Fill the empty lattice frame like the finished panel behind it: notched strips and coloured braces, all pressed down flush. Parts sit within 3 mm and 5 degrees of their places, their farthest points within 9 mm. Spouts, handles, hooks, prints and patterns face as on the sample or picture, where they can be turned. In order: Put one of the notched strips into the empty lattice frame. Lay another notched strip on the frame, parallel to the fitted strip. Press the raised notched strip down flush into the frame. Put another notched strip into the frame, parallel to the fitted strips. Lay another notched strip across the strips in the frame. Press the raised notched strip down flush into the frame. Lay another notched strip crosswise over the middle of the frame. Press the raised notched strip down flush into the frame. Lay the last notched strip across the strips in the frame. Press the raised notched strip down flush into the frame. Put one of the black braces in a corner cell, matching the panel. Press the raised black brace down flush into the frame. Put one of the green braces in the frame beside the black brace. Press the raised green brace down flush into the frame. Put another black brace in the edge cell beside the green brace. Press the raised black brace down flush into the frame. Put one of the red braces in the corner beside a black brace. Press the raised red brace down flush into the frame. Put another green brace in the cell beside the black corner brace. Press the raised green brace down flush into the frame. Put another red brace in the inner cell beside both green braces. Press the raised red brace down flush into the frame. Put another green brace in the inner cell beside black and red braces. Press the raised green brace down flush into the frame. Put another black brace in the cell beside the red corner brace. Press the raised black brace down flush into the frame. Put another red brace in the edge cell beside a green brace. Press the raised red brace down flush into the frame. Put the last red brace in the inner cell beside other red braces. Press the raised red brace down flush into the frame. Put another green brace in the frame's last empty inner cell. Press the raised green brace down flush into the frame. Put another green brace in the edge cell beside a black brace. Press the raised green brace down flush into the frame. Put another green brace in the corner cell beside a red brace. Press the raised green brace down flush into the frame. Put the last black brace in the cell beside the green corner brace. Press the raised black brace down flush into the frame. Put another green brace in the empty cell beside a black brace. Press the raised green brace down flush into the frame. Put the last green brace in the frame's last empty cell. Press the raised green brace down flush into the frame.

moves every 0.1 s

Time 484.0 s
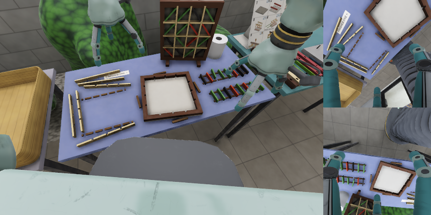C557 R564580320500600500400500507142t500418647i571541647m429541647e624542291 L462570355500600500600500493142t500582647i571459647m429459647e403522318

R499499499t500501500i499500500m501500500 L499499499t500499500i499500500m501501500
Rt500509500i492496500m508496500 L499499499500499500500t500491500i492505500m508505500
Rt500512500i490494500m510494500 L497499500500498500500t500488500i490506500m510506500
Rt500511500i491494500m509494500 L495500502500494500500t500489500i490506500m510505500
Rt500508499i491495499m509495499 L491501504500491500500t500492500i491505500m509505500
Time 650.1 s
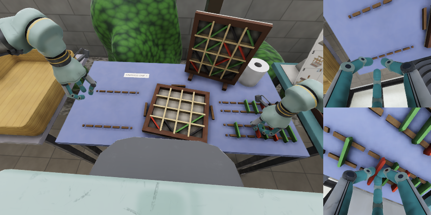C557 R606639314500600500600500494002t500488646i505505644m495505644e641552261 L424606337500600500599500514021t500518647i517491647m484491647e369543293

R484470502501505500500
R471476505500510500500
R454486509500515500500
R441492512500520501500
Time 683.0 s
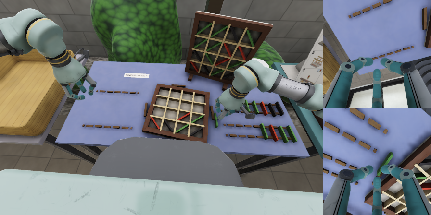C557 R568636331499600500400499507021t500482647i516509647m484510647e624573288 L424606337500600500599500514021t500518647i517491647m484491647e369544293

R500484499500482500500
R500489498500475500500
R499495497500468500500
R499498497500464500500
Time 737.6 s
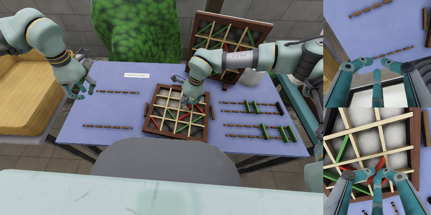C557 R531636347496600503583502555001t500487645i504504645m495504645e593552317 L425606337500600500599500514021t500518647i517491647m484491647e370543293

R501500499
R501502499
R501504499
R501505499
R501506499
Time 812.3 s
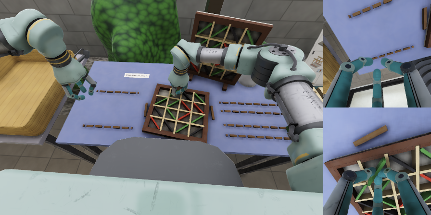C557 R518640365498600503552503415001t500489646i505506644m495506645e574562323 L425606337500600500599500514021t500518647i517491647m484491647e370544293

Rt500507497i492495495m508495495
Rt500499500i501500500m499500500
Rt500498500i502501500m498501500
Rt500497500i502501500m497501500
Rt500496500i503501500m497501500
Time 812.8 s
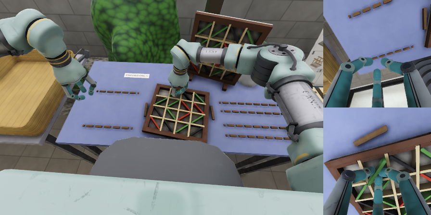C557 R518640364498600502552503415008t500486646i508508645m493508645e574562322 L425606337500600500599500514021t500518647i517491647m484491647e370544293

Rt500493500i508502500m491503500
Rt500495500i511503501m489503501
Ri509502501m492502501
Ri504501501m496500501
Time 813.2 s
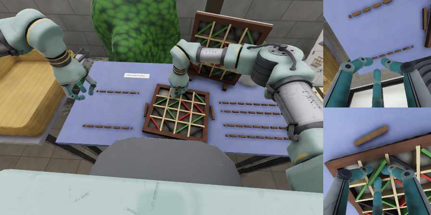C557 R518640364498600502552503415023t500480646i517510646m483511646e574562322 L425606337500600500599500514021t500518647i517491647m484491647e370544293

R501498498
R502495498
R502491498
R502487498
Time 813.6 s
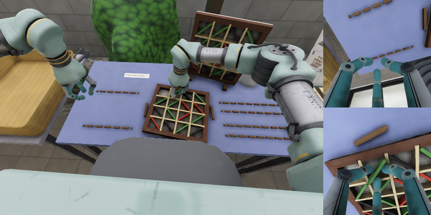C557 R518639364498600503552503415024t500480646i518510646m482510646e575561322 L425606337500600500599500514021t500518647i517491647m484491647e370544293

R501486499
R499487501
R497490504
R496495506499500500500
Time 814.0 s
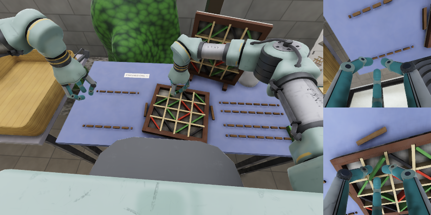C557 R518635365498600503552503415024t500480646i518510646m482510646e574559323 L425606337500600500599500514021t500518647i517491647m484491647e370544293

R496501507
R498506505
R499510502
R500511500
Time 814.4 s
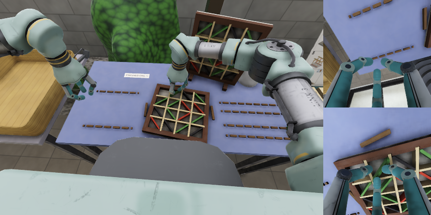C557 R517636367498600501552502415024t500480646i517511646m483510646e572559323 L425606337500600500599500514021t500518647i517491647m484491647e370544293

R501514499m500500501
R501517499i500499501
R501520499
R501518500500499500500i500500502
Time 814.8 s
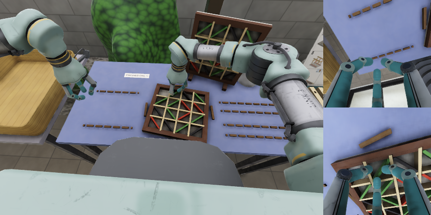C557 R517639368498600501552502415024t500480646i517510646m483510646e570561324 L425606337500600500599500514021t500518647i517491647m484491647e370544294

R502514499
Ri501500502
Rm500500502
hold
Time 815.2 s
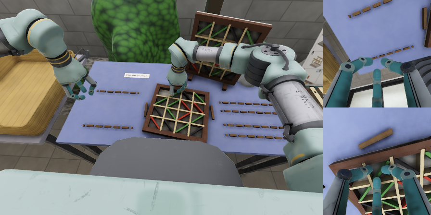C557 R517640368499600501553502415023t500480646i516510646m483510646e570562324 L425606337500600500599500514021t500518647i517491647m484491647e370544294

Ri502500502
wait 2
R501504499i502500502
R502496499
R505486497m499501501
R511476495501498500500i500499500m501500500
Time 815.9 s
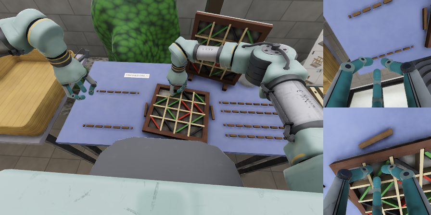C557 R517639367499600501553501415024t500480646i518510648m483510648e571561323 L425606337500600500599500514021t500518647i517491647m484491647e370544293

R524473488501495500500t500502500
R538478481500492500500i498500499
R552488475500490500500
R560495473499488500500
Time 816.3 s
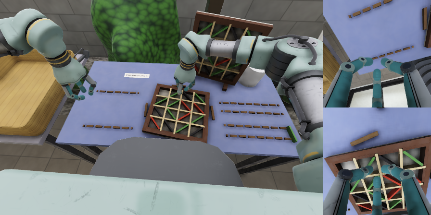C557 R527632363499600502559502419021t500482646i516509647m484510647e583555321 L425606337500600500599500514021t500518647i517491647m484491647e370544293

R564498471499487500500
R565499470499486500500
R566498470500486500500
R566499469500486500500
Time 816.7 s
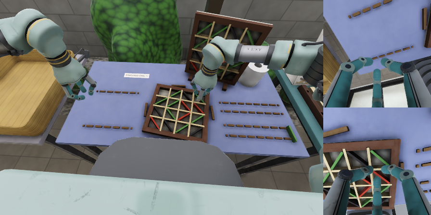C557 R547632353498600501570502429021t500482646i516510647m484510647e602553311 L425606337500600500599500514021t500518647i517491647m484491647e370544292

R566499469500486499500
R566499469499486499500
R566499470499486499500
R566499470499487500500
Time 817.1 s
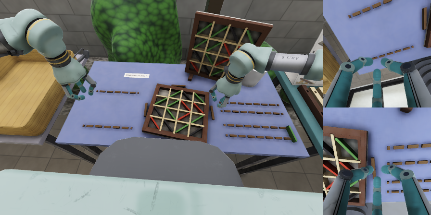C557 R569632344499600501581501441021t500482646i516510647m484510647e619550298 L424606337500600500599500514021t500518647i517491647m484491647e369544293

R565499470499487500500
R565499470500487500500
R565499470500486499500
R566499470500486499500
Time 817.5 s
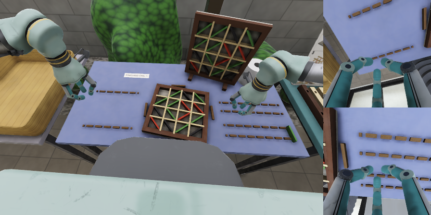C557 R590632334499600500589501454021t500482646i516510647m484510647e632549282 L424606337500600500599500514021t500518647i517491647m484491647e369544293

R565499470500486499500
R565499470499486500500
R565499470500486500500
R565500470500486499500
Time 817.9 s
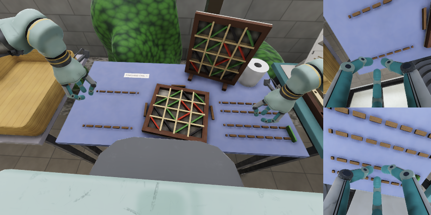C557 R611632325499600500595501469021t500482646i516510647m484510647e640549265 L424606337500600500599500514021t500518647i517491647m484491647e369544293

R565504470500486499500
R565507470500487499500
R563511471500487499500
R558513473500488499500
